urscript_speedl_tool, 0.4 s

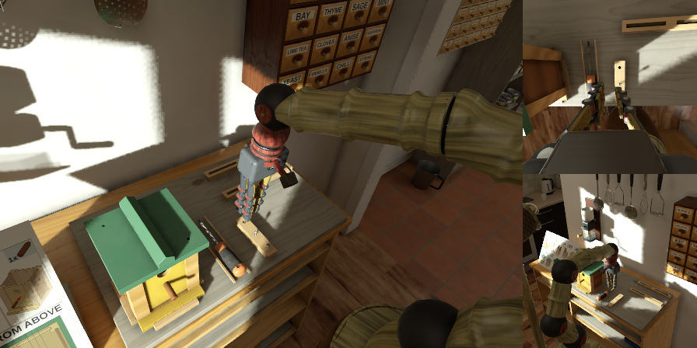R 31 587 528, -10 99 3, 78 6 62, 22. Base. Camera 739, 7 67 74, 100 -10 0

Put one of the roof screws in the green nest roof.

speedl(in_tool([-0.005, 0.053, 0.126, -0.09, -0.18, 0.00]), a=5)
rq_move(212)
set_base([0.000, 0.000, 0.000])
